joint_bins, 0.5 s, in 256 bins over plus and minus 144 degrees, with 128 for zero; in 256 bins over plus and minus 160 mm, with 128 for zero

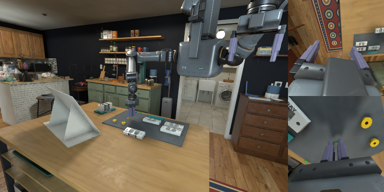R joints 89 47 -122 101 -57 -8 -120, 439 -293 55, 1 -1 -100, 99 -14 1, 14. L joints 141 32 -143 76 -84 45 116, 542 374 471, 0 0 -100, 0 -100 0, 94. Torso joints 776. Base. Camera 1086 425 432, -72 -66 -23, -68 73 5

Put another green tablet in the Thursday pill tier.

126 120 129 138 126 122 129 34 128 128 128 128 128 128 128 255 128 128 128 128
